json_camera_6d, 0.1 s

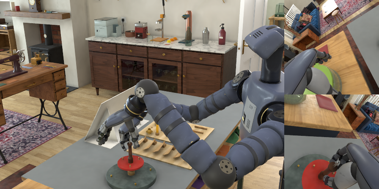R -57 242 1565, 9 98 16, -92 14 -36, 20, tips 15 23 124, 15 71 125, 7 44 67, -10 41 61, -22 40 54. L -73 157 1136, 3 94 35, 94 10 -34, 96, tips 15 12 123, 21 -106 124, 4 -106 125, -13 -107 122, -28 -104 102. Base. Camera 930, -3 -94 -35
{"right": {"position": [-0.057, 0.242, 1.565], "rotation": [0.376, 0.117, -0.919, -0.922, 0.145, -0.359], "gripper": 0.020, "thumb": [0.015, 0.023, 0.124], "index": [0.015, 0.071, 0.125], "middle": [0.007, 0.044, 0.067], "ring": [-0.010, 0.041, 0.061], "little": [-0.022, 0.040, 0.054]}, "left": {"position": [-0.073, 0.157, 1.136], "rotation": [0.352, -0.336, 0.874, 0.936, 0.096, -0.340], "gripper": 0.096, "thumb": [0.015, 0.012, 0.123], "index": [0.021, -0.106, 0.124], "middle": [0.004, -0.106, 0.125], "ring": [-0.013, -0.107, 0.122], "little": [-0.028, -0.104, 0.102]}, "base": [0.000, 0.000, 0.000]}

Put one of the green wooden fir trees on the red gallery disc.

{"right": {"position": [-0.057, 0.242, 1.565], "rotation": [0.376, 0.117, -0.919, -0.922, 0.144, -0.359], "gripper": 0.023, "thumb": [0.015, 0.020, 0.124], "index": [0.015, 0.074, 0.125], "middle": [0.006, 0.043, 0.074], "ring": [-0.010, 0.041, 0.062], "little": [-0.021, 0.039, 0.058]}, "left": {"position": [-0.073, 0.157, 1.136], "rotation": [0.352, -0.336, 0.874, 0.936, 0.096, -0.340], "gripper": 0.096, "thumb": [0.015, 0.012, 0.123], "index": [0.021, -0.106, 0.124], "middle": [0.004, -0.106, 0.125], "ring": [-0.013, -0.107, 0.122], "little": [-0.028, -0.104, 0.102]}, "base": [0.000, 0.000, 0.000]}
